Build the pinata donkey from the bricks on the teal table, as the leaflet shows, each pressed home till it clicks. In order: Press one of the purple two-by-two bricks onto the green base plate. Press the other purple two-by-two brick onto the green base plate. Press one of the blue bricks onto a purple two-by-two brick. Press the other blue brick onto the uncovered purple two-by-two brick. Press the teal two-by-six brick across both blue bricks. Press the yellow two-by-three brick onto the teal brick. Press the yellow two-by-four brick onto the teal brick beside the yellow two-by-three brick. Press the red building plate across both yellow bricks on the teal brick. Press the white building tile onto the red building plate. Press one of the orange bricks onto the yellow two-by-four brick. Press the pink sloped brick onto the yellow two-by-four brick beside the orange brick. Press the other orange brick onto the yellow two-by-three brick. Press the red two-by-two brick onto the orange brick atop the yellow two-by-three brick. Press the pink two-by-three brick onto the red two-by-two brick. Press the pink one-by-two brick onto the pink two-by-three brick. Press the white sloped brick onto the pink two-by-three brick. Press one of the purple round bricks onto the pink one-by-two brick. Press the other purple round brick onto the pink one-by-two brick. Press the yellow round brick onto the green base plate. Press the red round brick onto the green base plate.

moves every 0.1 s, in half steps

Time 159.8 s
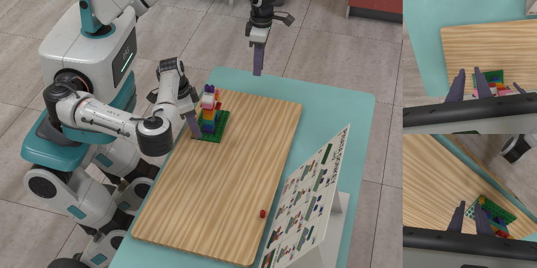C541 R499821614527596505481500598024e471755536 L545786651500600500476500403024e500720711

R565486386500532500500
R567492385499532502500
R567494385499532502500
R568498383498532499500
R568498383499532497500
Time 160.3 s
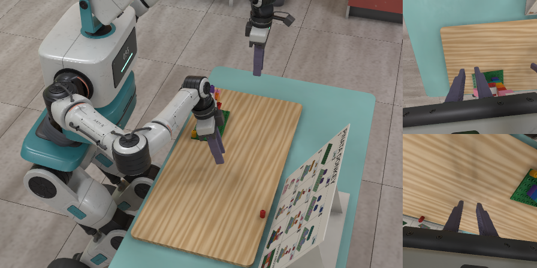C541 R515819586527596498508499600033e458755522 L545786651500600500476500403024e500720711

R569500386498532499500
R568502388498530499500
R568504390498530499500
R566506393499530497500
R560512408499524497500
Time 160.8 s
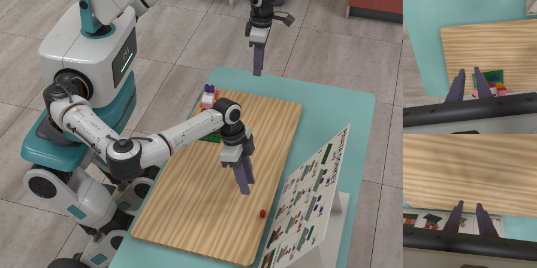C541 R536819553525596490539500592033e456757520 L545786651500600500476500403024e500720711

R549516428498518499500
R534518454498512499500
R522520478499506497500
R511516491
R504508499
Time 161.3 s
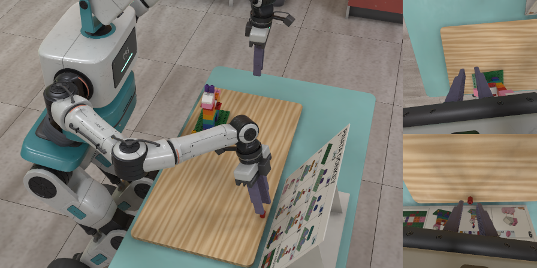C541 R544824541524596487548500588033e458759522 L545786651500600500476500403024e500720711

R501502503500500500500
hold
hold
R500514500
R500526500
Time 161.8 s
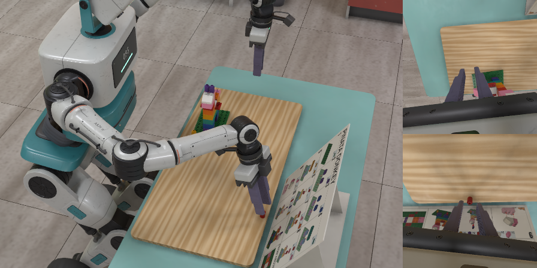C541 R545825541524596487548500588033e459760522 L545786651500600500476500403024e500720711

R501530498
R500522500
R500512500
R500504500
hold
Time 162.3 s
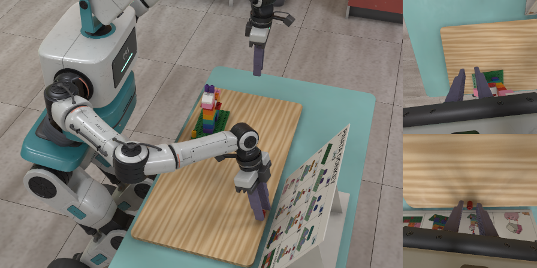C541 R545830541524596487548500588033e459762522 L545786651500600500476500403024e500720711

R500500500500500500474
hold
R500500500
hold
hold
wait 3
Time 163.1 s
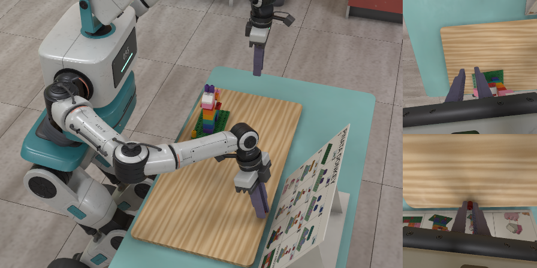C541 R545830541524596487548500588014e459762522 L545786651500600500476500403024e500720711

R496482499
R485462501
R453454514500498500500
R424458532500496500500e454474466
R410466555500494500500
